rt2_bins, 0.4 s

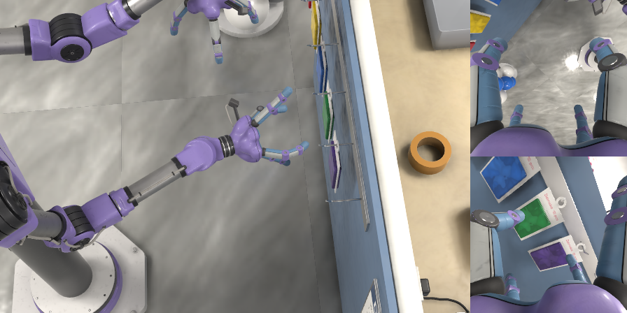R 793 -250 77, 97 -20 -12, -17 -95 26, 130, tips 0 -75 179, 143 0 160, 0 74 179, -144 0 160. L 736 48 264, 0 0 -100, -41 -91 0, 195, tips 0 110 179, 110 0 179, 0 -110 179, -110 0 179. Camera 258 -1034 1897, 18 39 -90, 85 -52 -6

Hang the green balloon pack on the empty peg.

0 165 145 133 171 134 130 85 128 128 128 128 128 128 128 128 128 128 128 128 128 128 128 128 128 128 0 128 128 128 128 128 128 128 128 128 128 128 128
